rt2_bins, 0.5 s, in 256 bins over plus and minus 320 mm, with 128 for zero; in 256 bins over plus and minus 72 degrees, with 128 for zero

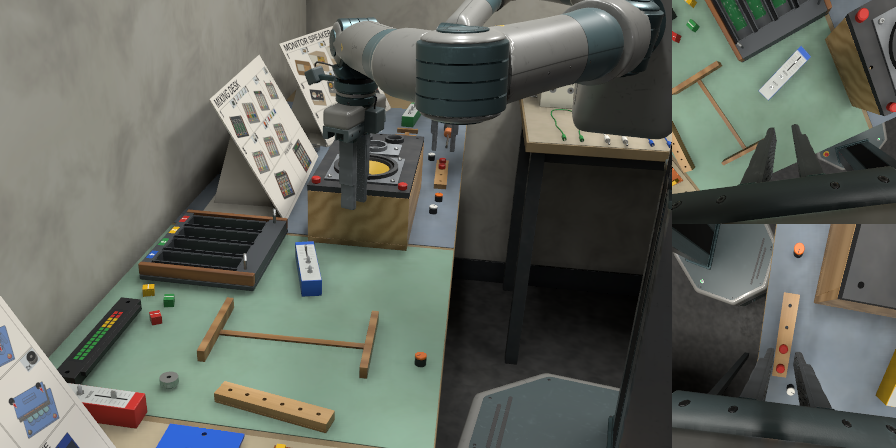R 433 -262 854, 0 0 -100, 98 19 0, 32. L 445 378 964, 0 0 -100, -16 -99 0, 26. Base. Camera 76 1471 1451, 31 -85 -42, -94 -35 1

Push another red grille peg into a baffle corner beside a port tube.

0 128 127 111 128 128 128 190 128 128 128 128 128 128 202 128 128 128
